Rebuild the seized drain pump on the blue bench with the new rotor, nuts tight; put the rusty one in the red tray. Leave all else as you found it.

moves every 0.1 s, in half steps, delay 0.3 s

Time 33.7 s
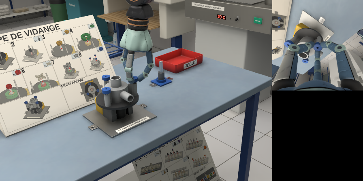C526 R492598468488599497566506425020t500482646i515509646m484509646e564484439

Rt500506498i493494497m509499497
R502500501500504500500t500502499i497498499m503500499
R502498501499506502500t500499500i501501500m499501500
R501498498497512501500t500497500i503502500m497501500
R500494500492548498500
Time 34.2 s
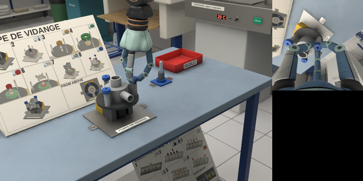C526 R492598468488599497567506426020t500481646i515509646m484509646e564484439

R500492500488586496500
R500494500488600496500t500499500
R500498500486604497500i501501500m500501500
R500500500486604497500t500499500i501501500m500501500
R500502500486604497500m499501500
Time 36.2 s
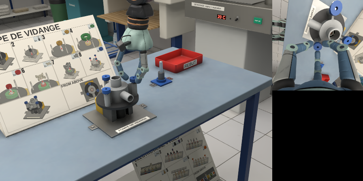C526 R492597468488599497456497590030t500477647i520511646m480511646e564484439

hold
hold
Rt500505500i496498500m504498500
R500500500500498500500
R500500500500496500500t500505500m504498500
R500500500502486501500t500505500i501500500m504498500
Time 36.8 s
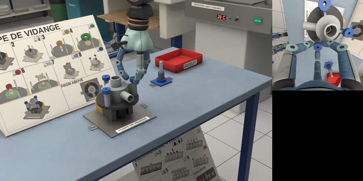C526 R493598468487599497473499596030t500477647i520511646m480511646e564484439

R500500500506450501500t500501499i499499499m501499499
R500500500511414501500t500504498i494496498m505497498
R499502502512398502500t500507496i489493495m509495495
R500500500512394502500t500509496i488493494m512495494
R500500500512394502500i490494495
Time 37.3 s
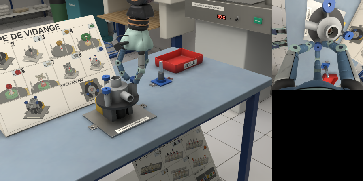C526 R493598468488599497457497590023t500482647i518511647m483509647e564484439

R500500500513394500500i490493495
R499500502513396500500
R499500502512394502500
R500498500512392502500
R500500500511394501500
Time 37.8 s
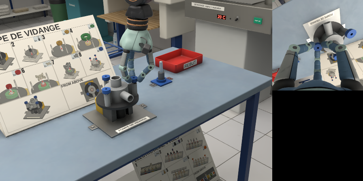C526 R493598468489599497401490513020t500483646i516510646m484509646e563485439

R498500499511394501500
R500498500511394501500
R500500500511394501500i492493496m513496494
R498500499510392503500
R500498500510392503500
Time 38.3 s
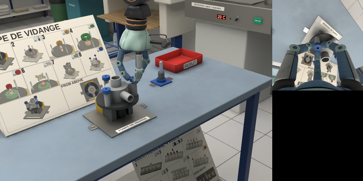C526 R493598468491600498436492423020t500483646i515510645m483508647e563485439

R500498500510392503500
R501496498510394503500
R501496498510400503500
R501496498506436501500i490496496
R500498500502478501500
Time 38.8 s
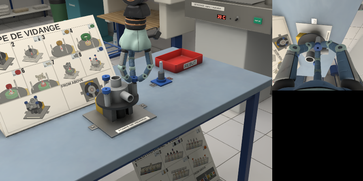C526 R492598469492600498530500405020t500483646i517509646m484509646e562485439

hold
Ri489495495m510494495
R500498500500504500500
R503486499498518499500
R507474499496536498500
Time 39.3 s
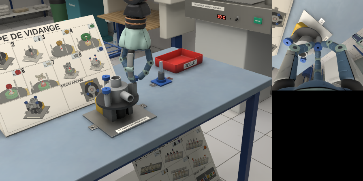C526 R492597468492600498571505430020t500483646i517509646m485510646e563485439

R522472496495562497500
R539478494494584495500
R558484492494594495500
R570492492494594495500
R575504490496594495500
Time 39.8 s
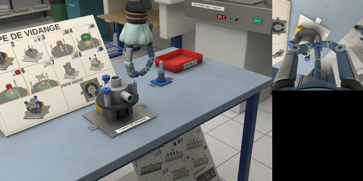C526 R495593468492600498549502413020t500483646i517509646m484509646e566482438

R578520489496594495500
R566542490496594495500
R551562493494594495500
R534574495496594495500
R523580499498594495500
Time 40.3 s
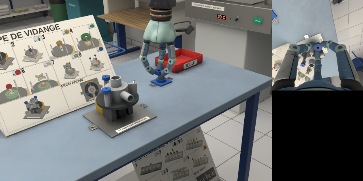C526 R513592465494600499464497407020t500483646i517509646m484509646e577475434

R513574500498594495500
R507566499497594496500
R503556499499594497500
R503546499499592497500
R500536500501582498500
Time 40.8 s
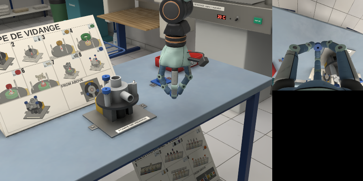C526 R523612464498600499405498469020t500483646i517509646m484509646e571480439

R500528500501562498500
R500526500500536500500
R500522500
hold
R500504500
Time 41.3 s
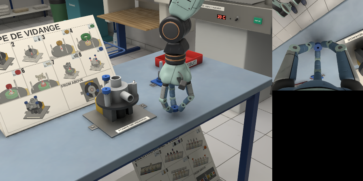C526 R523624464500600500410500545020t500483646i517509646m484509646e563486443

hold
hold
R500500500i490496496
hold
hold
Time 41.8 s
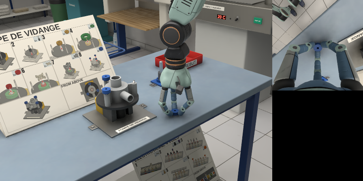C526 R523626464500600500413500549020t500483646i516509646m484509646e562488444

hold
R500500500
hold
hold
hold
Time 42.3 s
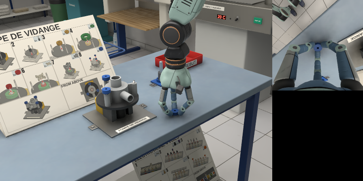C526 R523626464500600500413500549020t500483646i516510646m484509646e562488444

Rt500507497
Rt500503499i495498498m505497498
Rt500499500i501500500m499500500
Rt500498500i502501500m498501500
Rt500496500i504502500m497502500
Rt500496500m497502500
Rt500496500
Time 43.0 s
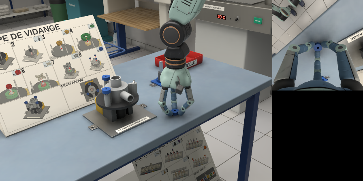C526 R523626464500600500413500549022t500482647i517510646m483509647e562487444

Rt500497500
Rm499501500
hold
Ri501500501
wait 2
R500484500t500499500i501501500m499501500
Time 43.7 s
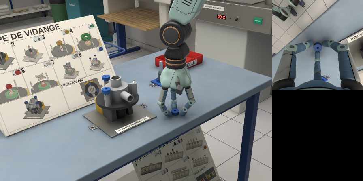C526 R523626464500600500413500549032t500476646i521512646m479512647e562488444

R500466500500504500500
R501454498499524497500t500499500
R498446499497550496500
R495434502496572495500
R489420503494588495500
R477412506495592493500
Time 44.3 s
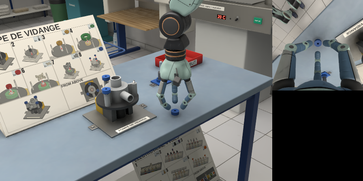C526 R523618464501600500420501559034t500475646i522513647m478513647e565484442

R461408509497594492500
R442418512498594490500
R423432518498594487500
R405454522498596487500
R399476524499596488500
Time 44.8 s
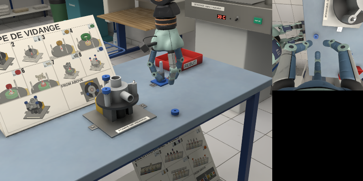C526 R517596466504600495489505599035t500475647i522513647m478513647e574478437

R394492525502596488500
R392502525503596486500
R398510523503594486500
R406516523504594484500
R424526519504594484500
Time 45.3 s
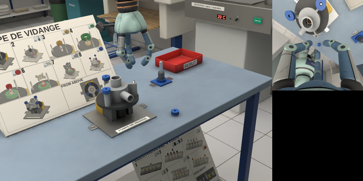C526 R491587472508599489571501570035t500475647i522513647m478513647e559488441

R446534512506588485500
R469536507505568487500
R487534502503546490500
R497532501502524496500
R500528500
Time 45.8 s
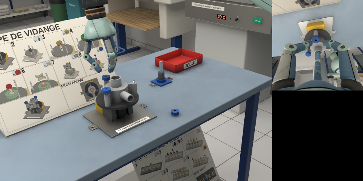C526 R471593476512598484599486492035t500475647i522513647m478513647e541511448

R500516500
R500506500
hold
hold
R500498500500498500500t500505500i495497500m504497500
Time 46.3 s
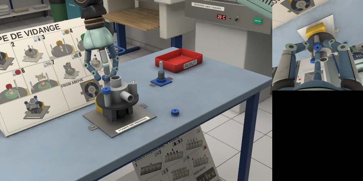C526 R470599476513598483596484477035t500475647i522513647m478513647e538516449

R500498500500496500500
R500500500499494502500t500505500m504497500
R500500500498486504500t500505500i495497500m505498500
R500500500494448508500t500499500i495497500m505498500
R500500500490406515500t500499500i498498500m505498500
R502500501485388519500t500503499i498498499m502499499
